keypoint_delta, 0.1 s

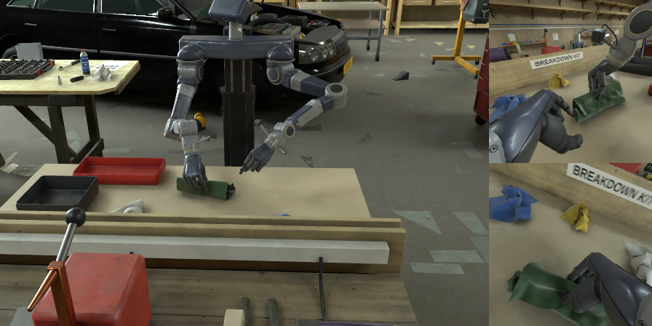R -163 877 1646, 32 94 11, -15 16 -98, 8, tips 16 26 125, 20 52 126, 3 46 125, -13 49 120, -27 50 110. L -10 840 1719, -59 80 -6, 29 29 91, 27, tips 15 -16 125, 15 -73 125, 6 -43 75, -10 -40 66, -22 -39 60. Base. Camera 1744, 0 43 90, 100 1 0

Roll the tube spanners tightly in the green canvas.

R500506496499501494501499509t502525493i499484494m501495497r500500500l500500499 L507503486497495508501504522t500499500i499500500m500499500r500500501l501500500 B500500500
